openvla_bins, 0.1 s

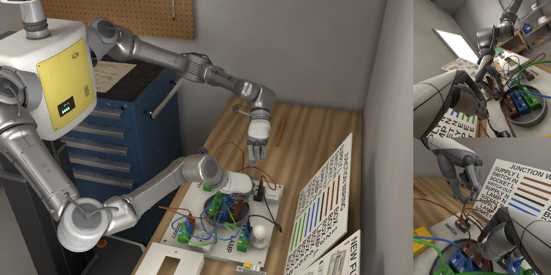R 103 183 1298, 5 58 81, 100 -6 -1, 0, tips 17 38 134, 18 59 135, 7 49 68, -11 46 60. L 147 90 1323, -2 97 24, 14 -24 96, 0, tips 19 -46 123, 19 -58 124, 7 -48 68, -12 -47 60. Base. Camera 966, -3 -83 -56

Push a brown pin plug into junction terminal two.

127 130 130 128 128 128 0 128 128 128 128 128 128 128 128 128 128 128 128 128 128 128 128 128 128 0 128 128 128 128 128 128 128 128 128 128 128 128 128 128 128
